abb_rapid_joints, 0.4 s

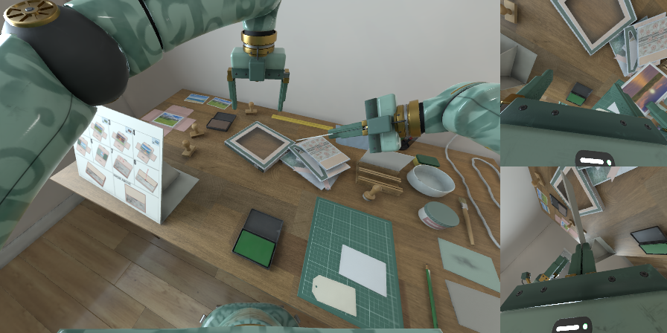R joints 67 71 -48 119 116 -58 -64, 521 -213 246, 43 69 -58, -69 -17 -71, 1. L joints 119 -4 -94 48 147 -120 -92, 591 -19 285, 0 -1 -100, -9 -100 1, 108. Torso joints 236. Base. Head 0 50. Camera 188 0 515, 64 0 -77, 0 -100 0
T_ROB_R: MoveAbsJ [67.1,71.1,-47.9,119.3,115.8,-58.4,-63.9], vmax, fine, tool0;
T_ROB_R: g_MoveTo 0.7;
T_ROB_L: MoveAbsJ [118.9,-4.1,-93.7,47.6,146.6,-119.8,-92.3], vmax, fine, tool0;
T_ROB_L: g_MoveTo 108.3;
Set_torso [235.9];
Set_base [0.0,0.0,0.0];
Set_head [0.0,50.0];

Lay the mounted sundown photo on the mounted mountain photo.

T_ROB_R: MoveAbsJ [50.9,53.5,-38.8,110.6,128.3,-48.9,-113.1], vmax, fine, tool0;
T_ROB_R: g_MoveTo 0.0;
Set_base [0.0,-0.1,0.0];
